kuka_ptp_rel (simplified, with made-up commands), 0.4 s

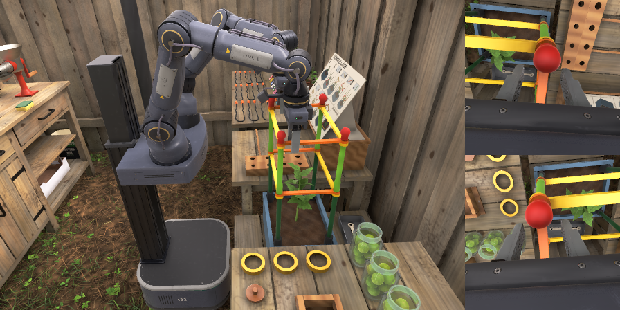R joints -2 22 -18 79 -13 75 -13, 483 -371 1112, 0 0 -100, -2 100 0, 50. L joints -33 53 17 59 -28 86 53, 480 -113 1113, 0 1 -100, -2 100 1, 50. Torso joints 568. Base. Camera 344 -1137 1561, -4 85 -53, 100 1 -6

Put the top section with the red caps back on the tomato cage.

R: PTP_REL {A1 -2.45, A2 -3.43, A3 0.56, A4 -6.11, A5 -0.92, A6 9.48, A7 0.37}
L: PTP_REL {A1 -2.91, A2 -2.44, A3 0.02, A4 -6.86, A5 0.94, A6 8.68, A7 -1.12}
